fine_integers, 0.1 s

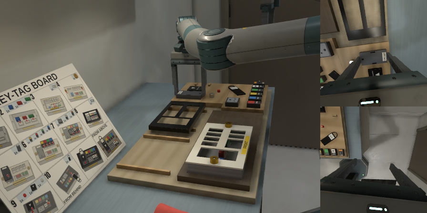R 477 -331 216, 0 0 -100, 0 -100 0, 128. L 692 73 58, 0 0 -100, 99 14 0, 99. Base. Camera 210 1177 469, 46 -81 -36, -88 -46 -7
47653,-33134,21570,-31413,11,31,12800,69183,7350,5751,-20615,-23703,-14,9946,0,0,0

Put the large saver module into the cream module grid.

47648,-33121,21577,-31410,10,32,12800,69116,7568,8444,-20622,-23712,-8,8576,-7,1,-1
